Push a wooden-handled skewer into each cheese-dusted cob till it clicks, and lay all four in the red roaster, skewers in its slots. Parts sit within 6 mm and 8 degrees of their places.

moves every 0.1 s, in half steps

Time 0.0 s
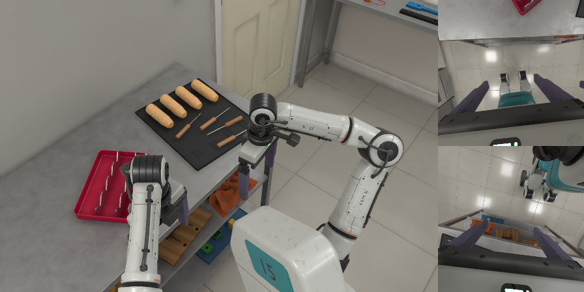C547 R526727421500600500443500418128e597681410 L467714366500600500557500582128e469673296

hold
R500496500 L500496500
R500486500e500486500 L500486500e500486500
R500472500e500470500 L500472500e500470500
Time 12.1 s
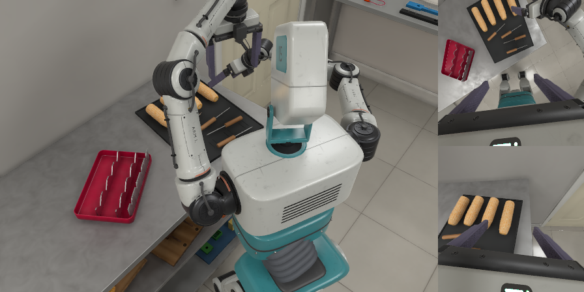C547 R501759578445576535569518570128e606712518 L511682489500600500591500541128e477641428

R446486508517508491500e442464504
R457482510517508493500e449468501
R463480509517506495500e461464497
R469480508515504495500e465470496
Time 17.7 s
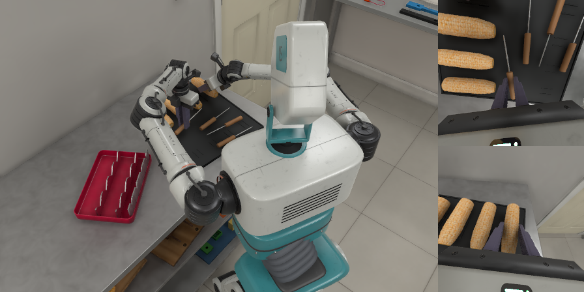C547 R485771584453571553575500566040e583712516 L466773528500600500582501443015e451693456

R504422487500494500500e519454505 L491412459500522500500
R507426470500484500500e540458505 L486416433500538500500
R516446444500472500500 L481438408498552498500e436450424
R526468416500460500500 L479462392496560499500e430466413
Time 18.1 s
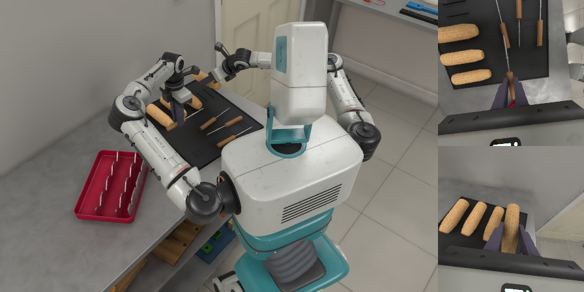C547 R487758575446571545564500577040e591703517 L462757511500600501560501420015e440680443

R534482392498448500500 L480482400498556500500e439480421
R540494371498438500500 L486496419498544500500
R544500362498434500500 L491502449498528500500
R546502360498432500500 L495502472498516498500
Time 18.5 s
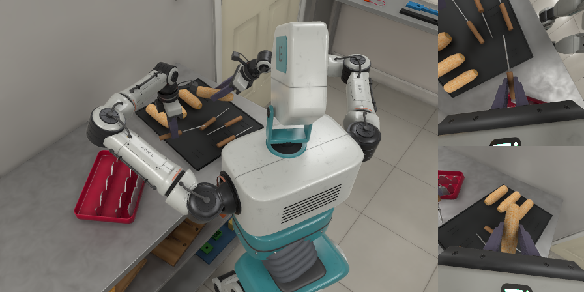C547 R497756547431571517523500597040e613704516 L460756496500600501535501406015e429678429

R548500361498432500500
R549500363498434500500
R542500381498444500500
R534502407500454500500
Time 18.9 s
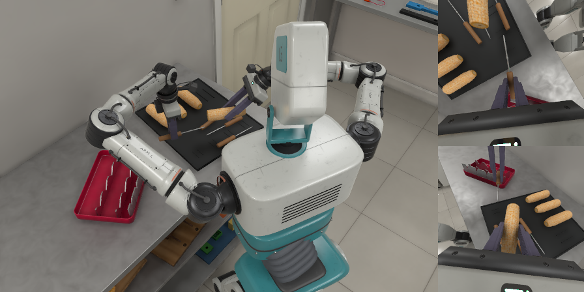C547 R507756520431571485479500598040e626709513 L459756496500600500533500406015e428678428

R523502437500468500500
R514500463498482500500
R507500484498492500500
hold
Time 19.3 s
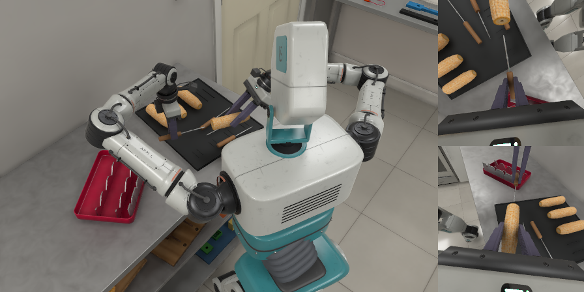C547 R509756513433571477467500594040e628711512 L459756496500600500534500406015e428678428

hold
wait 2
L506498501
L513498504
L526498508
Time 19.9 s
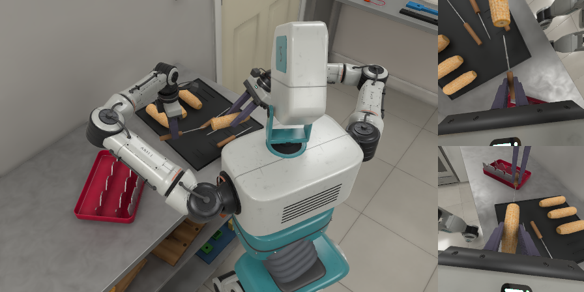C547 R509756513433571477467500594040e628711512 L461756496500600500533500406015e429678429

L537500512
L548500516
L554500519e530490533
L554500517e532488533
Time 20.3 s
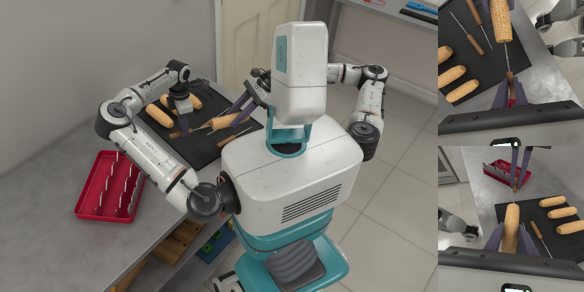C547 R509756513433571477467500594040e628711512 L471756499500600500534500406015e434677435

L548500516
L541500515
L537500514
L532500510
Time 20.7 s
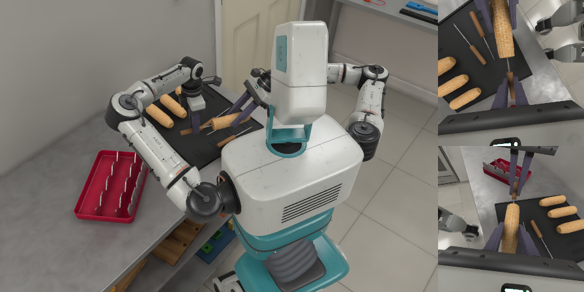C547 R510757514434571477467500594040e628711512 L479756502499600499534500406015e440676441

L534500510
L532498508
L530498507
hold
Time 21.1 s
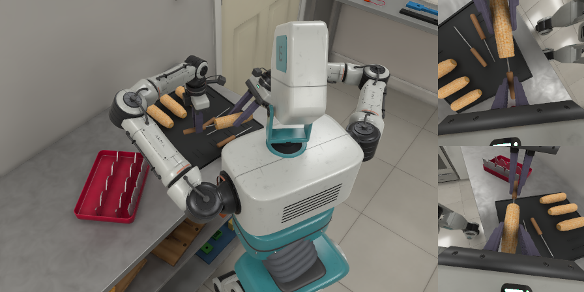C547 R512757514435573477467500594040e629711512 L481756503497600499534500406015e442676442

hold
R478492490 L523500506
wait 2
L528498507
L532498508
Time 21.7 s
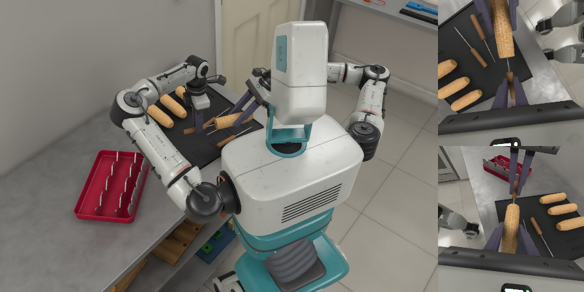C547 R512757515435573477467500594040e629711512 L481756504497600499534500406015e442676443

L536500510
L538500509
hold
hold
hold
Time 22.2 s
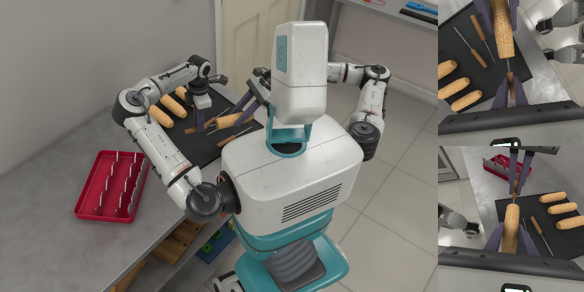C547 R513757515436573477467501594040e629710512 L482756504496600499534500406015e443676444

L536498510
L541498511
L545498512
L547498512e516496509
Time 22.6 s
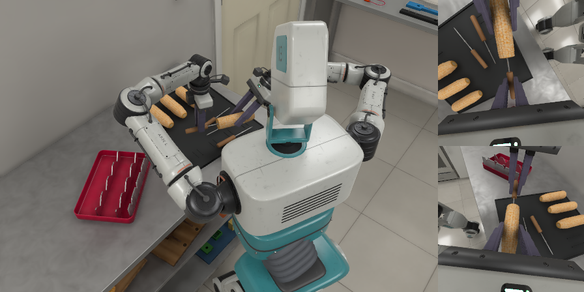C547 R514758515436574477467501594040e629710512 L483756504495600498534500406015e444676445

Re485496507
hold
hold
hold
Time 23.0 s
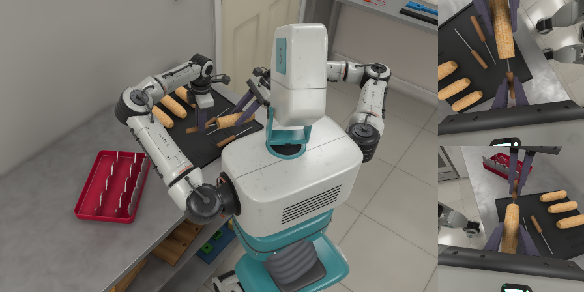C547 R514757515437574477467501594040e629709512 L483756504495600498534500406015e445676445

L521500502
L501500496
L486500492
L478500490
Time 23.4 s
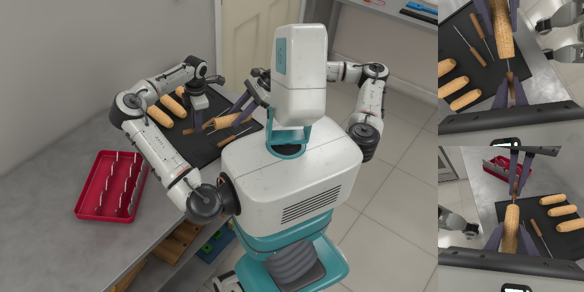C547 R510756514435573478467500594040e628709512 L480756503498600499534500406015e441676442

L485500495
L491500497
hold
hold
R502500500498500500521
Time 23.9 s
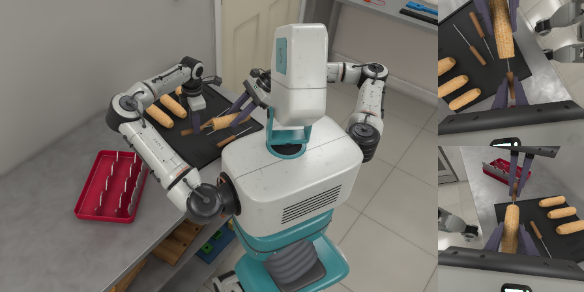C547 R509756513434571477467499594040e627709513 L479756502500600499534499406015e439677440

hold
hold
hold
hold
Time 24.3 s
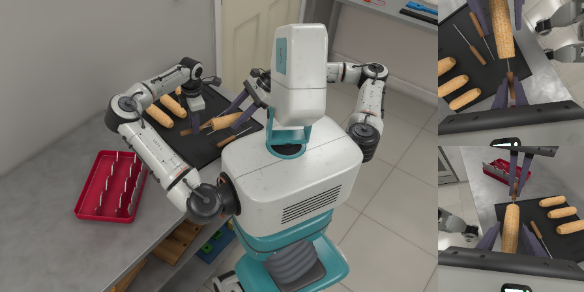C547 R509756513434571477467500595061e628710512 L478756502500600500533500406015e439677439

hold
R502498502 L493498497
R504496501 L482498493
R509490503 L461500487e479496475
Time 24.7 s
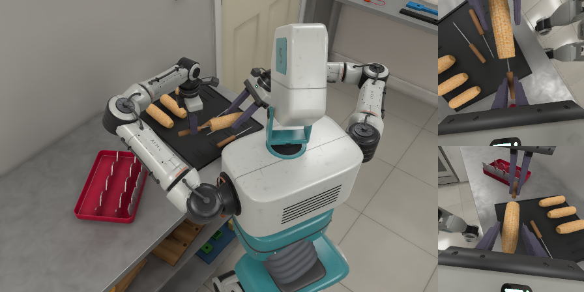C547 R510756513434571477467500594061e628710512 L476756501500600500533500406015e437677438

R515484503 L435500479
R512484508500502500500 L409498468500498498500
R502488512500504500500 L389498457500494500500e446510426
R485494527500514500500 L380498444500480500500e446512414
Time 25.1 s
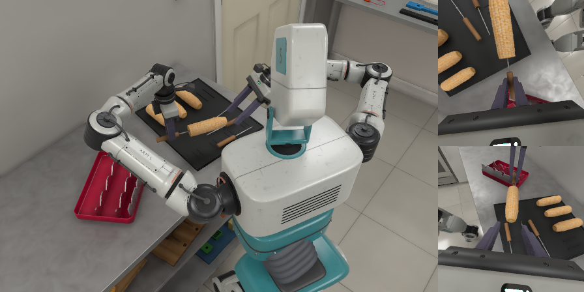C547 R511753516433571479470500595061e630709512 L454756493500600500537500407015e428678426

R466498547500528500500 L382498432500464500500e451514407
R445500569500544500500 L391498424500446500500e458514404
R427500590500558500500 L410498417500430500500e467516404
R417504606500566500500 L435498418498418500500e474520411
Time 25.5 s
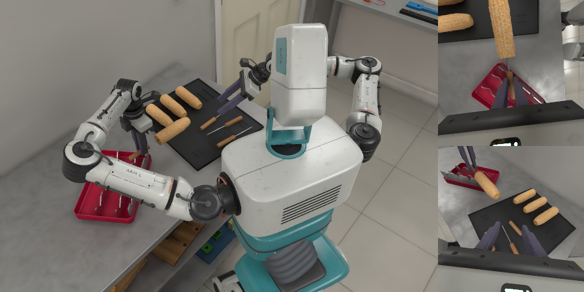C547 R500753530430571499500501600061e621705514 L434756478500600501569501428015e418682404

R417512612502570500500 L462500425498414498500e480528424
R417522614502572500500 L486500433500412500500e486530435
R419534614502572500500 L506498440500412500500e492522443
R427540602502568502500 L516498442500412498500e497516450
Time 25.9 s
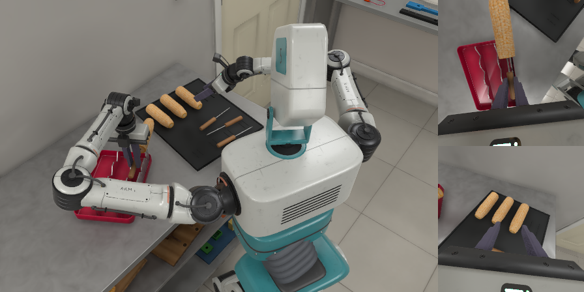C547 R480758557442572538555501584061e596700517 L430756461499600500600501495015e415688389

R440542586502558502500 L520500444500412498500
R456534563502542500500 L522498443500412498500
R473522539502526500500 L521498445500412498500
R487512521502514500500 L521500445500412500500
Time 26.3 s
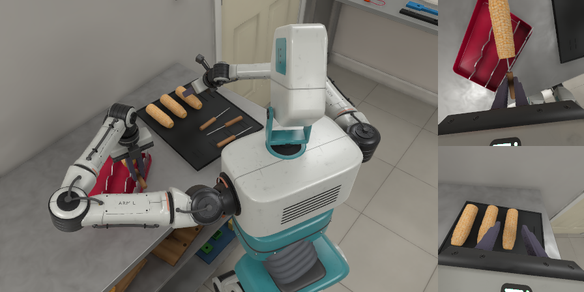C547 R471765569454571553575500566061e575704514 L435756449500600500581500559015e415693378

L520504444500412500500
L519512446500416500500
L517526450500422498500
L515534459500434498500
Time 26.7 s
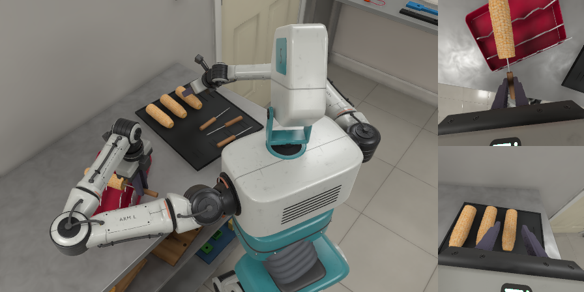C547 R471765569455571554576500565061e573705513 L439760437500600500532500595015e416703367

L511534470500452500500
L507524482500470502500
L503512491500486502500
L500502498498496500500
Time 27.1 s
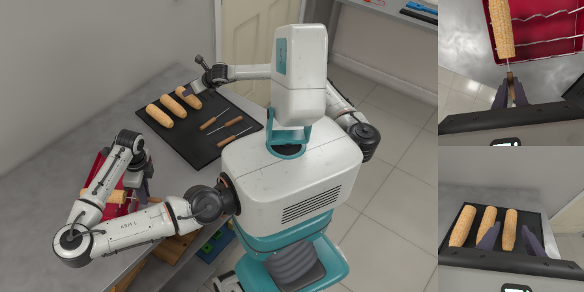C547 R471765569455571554576500565061e573705513 L440764433500600500512500599015e417708363

hold
L500500500500500502500
hold
R500500500 L500498500
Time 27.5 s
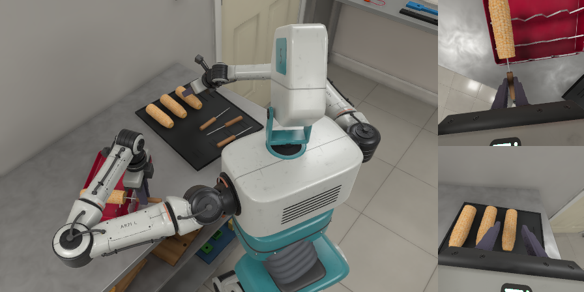C547 R471765569455571554576500565061e573705513 L440764433500600500512500599015e417708363

hold
hold
hold
R496510503 L498506500
R493524507500500502500 L498512500
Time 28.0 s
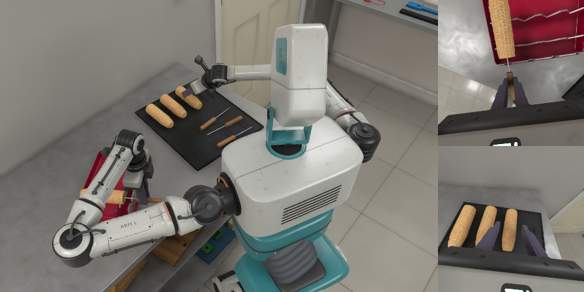C547 R471767570454571554576500565061e573706513 L440765434500600500512500599015e417708363

R490544514 L498522500
R487556519 L498528500
R488550514502500500500 L498526500
R492534510 L500518500500500502500
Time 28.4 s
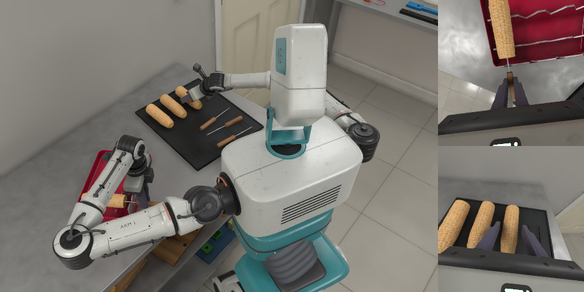C547 R468777573454571554576500565061e569713512 L440771434500600500512500599015e417709362

R497518505 L500508500
R500508502500500500475 L500504500500500500521
hold
hold
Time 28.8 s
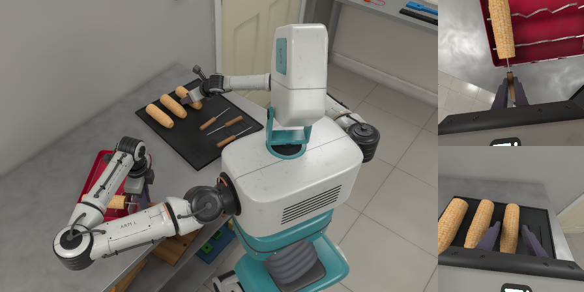C547 R468779573454571554576500565061e567714511 L440772434500600500512500599016e417709362

hold
hold
hold
R500498500 L500498500
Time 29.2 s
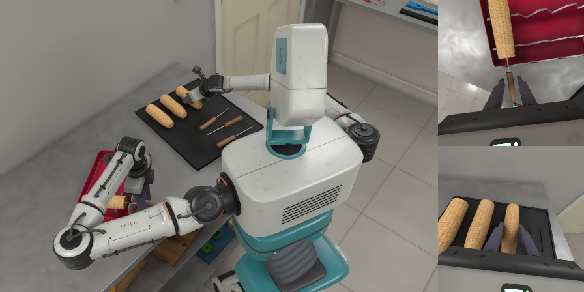C547 R468779573454571554576500565040e567714511 L440772434500600500512500599036e417709362

R500488500 L500486500
R500474500 L500474500
R500450500 L503460506500504500500
R502432500 L509454517500510500500
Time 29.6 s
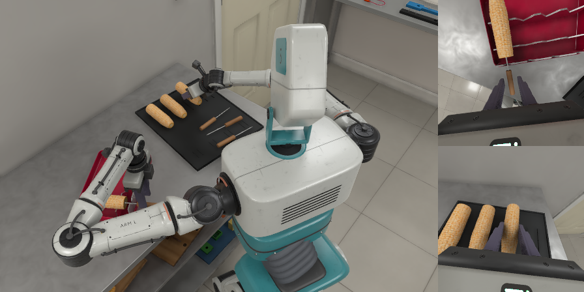C547 R468771573454570554576500565039e568711511 L440765435500600500515500599036e417708363

R511424492500494500500 L519466537500522500500
R523428484500488500500 L529484562500536500500
R543446470500478500500 L542496586500552500500
R565468452498466500500 L554500606500566500500
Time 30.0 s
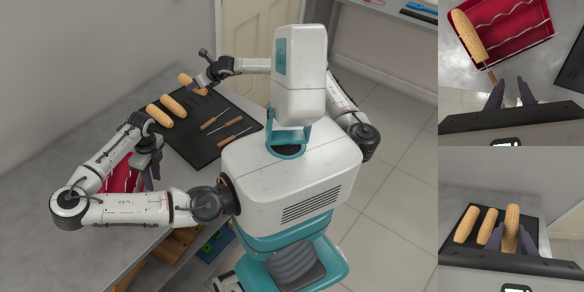C547 R475757568448570548567499574039e579703515 L447762450499600500545501589036e414695380

R586486436498454500500 L560500617500572500500
R602498425498446500500e655496505 L560500621500574500500
R610502419498444500500 L560500621502574498500e536470634
R611502415498442500500 L560500621502574498500e545480626
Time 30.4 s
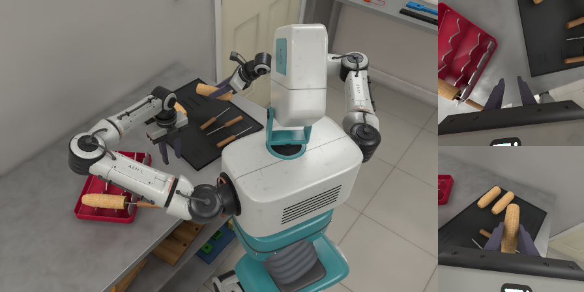C547 R498756552433570524534500594039e611702517 L461762477500600499586501551036e419684411

R613500415500442500500 L559500624502574500500e552494619
R615502414500442498500 L559502624502574500500e563504615
R613502417498442498500 L559502624502574500500
R608502420498444500500 L559502624504574499500
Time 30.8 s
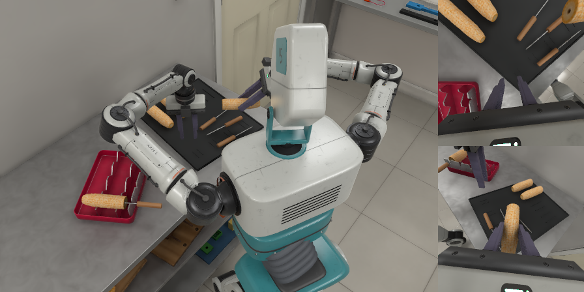C547 R520756536429571499497499600039e637707508 L472762500499600499600501504036e433684438

R593502430498452500500 L556508622502574500500
R575500444498462500500 L554518620502572500500
R549502465498476500500 L550530609502566500500e601544573
R527502481500486498500 L544536596504558499500e602540561
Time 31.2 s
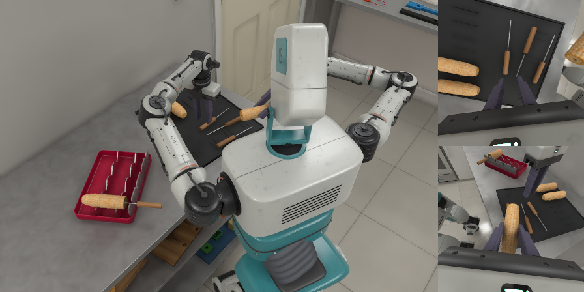C547 R537757524432570478469499595039e647710501 L487767528500600498585499448036e455693458

R513502492 L530532576504546501500e591538545
R504500497500498500500 L520526555502532502500
L510516533502518502500
L501506516
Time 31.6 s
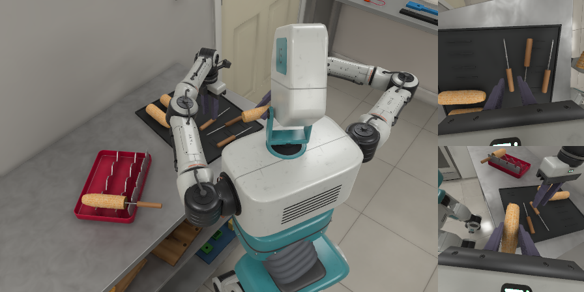C547 R538757523433571477467499594039e648710501 L491772538500600499572500431036e473701466

hold
L498500500502500500500
L498500500
hold
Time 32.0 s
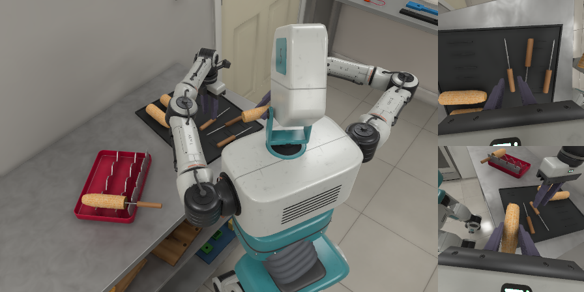C547 R538757523433571477467499594039e648710501 L491772538500600500572500431036e473701466

hold
hold
L500508500
L500520500
L498534498500502500500
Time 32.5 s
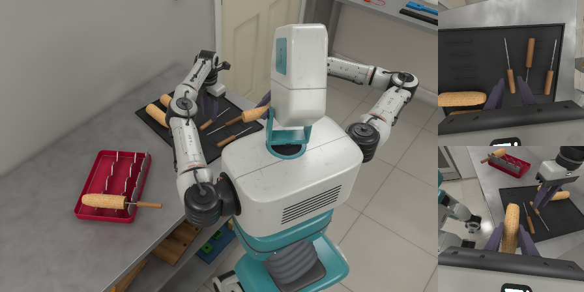C547 R538757523433571477467499594039e648710501 L491774539500600500572500431036e473702466

L498542498
L500538500
L500526500
L500514500
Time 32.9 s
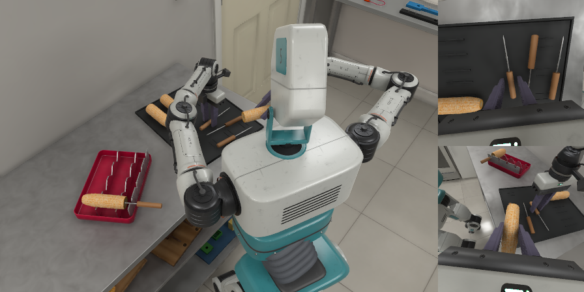C547 R538757523433571477467499594039e648710501 L491782538500600500572500430036e472707466

L500504500500500500464
hold
hold
hold
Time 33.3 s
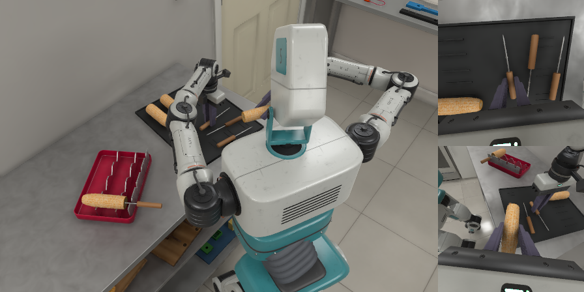C547 R538757523433571477467499594039e648710501 L491782538500600500572500430016e472707466

hold
hold
L500498500
L500488500
L498472500
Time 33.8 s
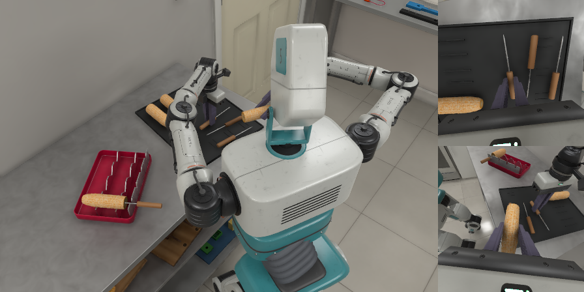C547 R538757523433571477467499594039e648710501 L491780538500600500572500430015e472706466

L495446495
L489424486500504500500
R498500498 L476412466500512500500e445438477
R491500497 L460416444498518500500e422432459
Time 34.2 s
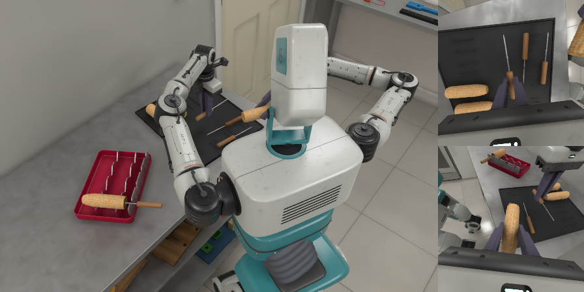C547 R537757523433571477467499594039e648710501 L487763533499600501567501426015e465697463

R476498490 L441438419498524498500
R457498485 L428462403498530498500
R433498477 L420482394498532498500
R415500470 L422496392498532500500e400488408
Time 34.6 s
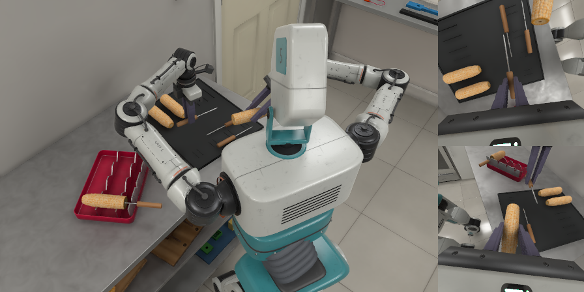C547 R528757520433571477467500594039e642710505 L473756515500600501552501415015e440689447

R414500471500500500500 L432502402498530500500e419494413
R422498473 L443502419496526499500e440502427
R442498482 L460502444496518499500
R463498488 L474502466498510500500
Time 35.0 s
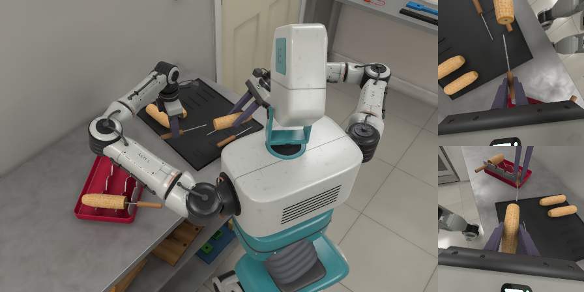C547 R510756513434571477467500594039e629709512 L460756497500600500534500406015e426688431

R483498495 L489500484
hold
hold
R502500500498500500500
